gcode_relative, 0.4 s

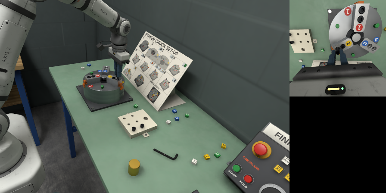R 586 136 1016, 0 0 -100, 1 100 0, 13. Base. Camera 146 -556 1474, 55 60 -58, 79 -61 12

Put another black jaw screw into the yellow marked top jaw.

G91 G1 X-0.8 Y0.0 Z-3.4 A0.0 B0.0 C0.0 S0.0
